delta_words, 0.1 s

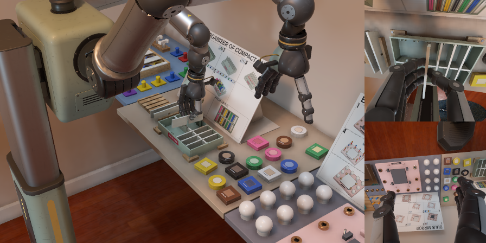R 225 595 980, 0 100 0, -53 0 85, 126, tips 0 -75 145, 23 74 147, 0 74 147, -23 74 147. L 0 931 1470, -14 99 2, 53 9 -84, 0, tips 0 11 144, 23 -6 146, 0 -6 146, -23 -6 146. Base. Camera 1020, -2 55 84, 100 3 0

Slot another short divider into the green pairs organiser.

R right 0i500500500m500500500r500500500 L down 2 away 1 tipaway 0t500477488i500513494m500512494r500514493 B500500500
